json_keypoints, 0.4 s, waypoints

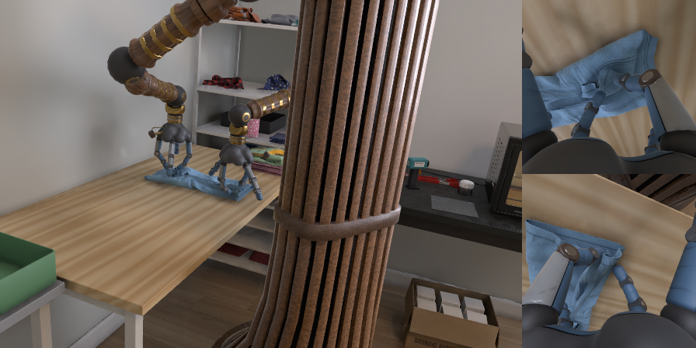R 392 49 823, 0 0 -100, -15 99 0, 29, tips 0 -24 179, 145 0 158, 0 24 179, -146 0 157. L 651 185 846, 0 0 -100, 47 88 0, 29, tips 0 24 179, 145 0 158, 0 -24 179, -145 0 158. Base. Camera -981 888 1427, 78 -54 -32, -54 -83 9
{"right": {"points": [392.2, 48.7, 942.8, 395.7, 24.7, 822.8, 388.5, 72.7, 822.8], "thumb": [0.0, -24.1, 179.0], "index": [145.5, 0.0, 157.8], "middle": [0.0, 24.0, 178.8], "ring": [-146.1, 0.0, 157.3]}, "left": {"points": [650.7, 184.8, 966.0, 662.3, 206.6, 846.0, 639.0, 163.4, 846.0], "thumb": [0.0, 24.4, 178.8], "index": [145.2, 0.0, 158.0], "middle": [-0.1, -24.4, 178.8], "ring": [-145.2, 0.0, 158.1]}, "base": [0.0, 0.0, 0.000]}

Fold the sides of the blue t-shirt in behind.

{"right": {"points": [436.5, -5.6, 947.9, 440.6, -33.3, 827.9, 432.2, 21.8, 827.8], "thumb": [0.0, -27.6, 178.4], "index": [145.2, 0.0, 157.8], "middle": [0.1, 27.9, 178.3], "ring": [-146.4, 0.0, 157.0]}, "left": {"points": [641.1, 197.6, 1009.2, 658.4, 219.4, 889.2, 624.2, 175.5, 889.2], "thumb": [0.0, 28.0, 178.9], "index": [145.6, 0.0, 157.6], "middle": [-0.1, -27.5, 179.0], "ring": [-145.6, 0.0, 157.7]}}
